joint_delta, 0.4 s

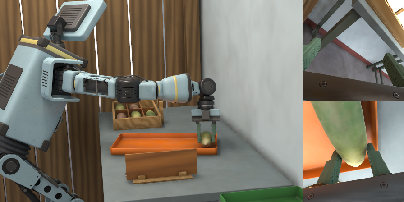R joints 112 71 -81 55 -108 94 -68, 462 -717 43, -18 -23 -96, 79 -62 0, 44. L joints -39 0 34 142 -68 56 -59, 200 264 -6, 77 -58 -27, -36 -75 56, 110. Torso joints 344. Base. Camera -596 -2115 585, 49 84 -21, 86 -51 -5

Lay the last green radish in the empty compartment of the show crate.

R511502504502496513497490 L500500500500501500500500 B500500500
